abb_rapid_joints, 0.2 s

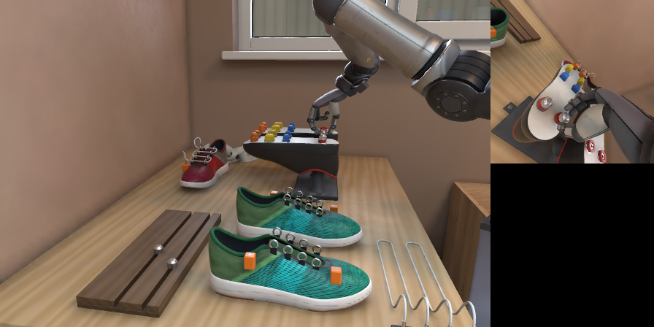R joints 145 45 -121 119 99 -78 -121, -36 -533 175, 0 0 -100, 50 -86 0, 21, tips 13 23 104, 20 56 105, 6 56 105, -8 34 55. Torso joints 747. Base. Camera 855 112 382, -66 -70 -27, -73 68 0
MoveAbsJ [145.1,45.4,-120.9,119.1,98.7,-78.3,-121.0], vmax, fine, tool0;
g_MoveTo 20.7;
Set_thumb [12.9,22.5,104.0];
Set_index [20.2,55.7,105.1];
Set_middle [5.5,55.9,105.1];
Set_ring [-8.1,33.8,55.3];
Set_torso [747.5];
Set_base [0.0,0.0,0.0];

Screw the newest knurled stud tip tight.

MoveAbsJ [150.1,51.8,-125.3,108.0,88.6,-91.5,-137.5], vmax, fine, tool0;
g_MoveTo 14.3;
Set_thumb [12.8,24.7,104.0];
Set_index [20.2,51.9,105.0];
Set_middle [5.5,51.0,105.1];
Set_ring [-8.1,33.8,55.4];
